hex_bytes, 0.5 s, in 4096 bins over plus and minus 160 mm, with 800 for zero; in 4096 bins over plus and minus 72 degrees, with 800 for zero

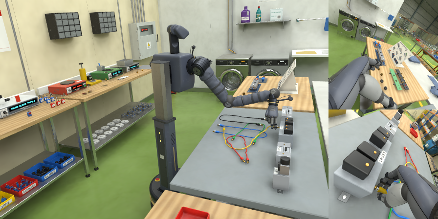R 669 725 1582, 3 100 -1, -46 1 -89, 9, tips 14 34 124, 23 58 125, 5 59 125, -10 43 56, -22 42 51. L 364 392 2273, 84 45 -31, -36 2 -93, 96, tips 15 12 123, 21 -106 124, 4 -106 125, -13 -107 122, -28 -104 102. Base. Camera 778, -3 33 94, 100 8 0

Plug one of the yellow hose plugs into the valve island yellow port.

8DB7C47FB800800800FFF800800800800800800800800800800800800800800800800800800800800800000800800800800800800800800800800800800800800800800800800
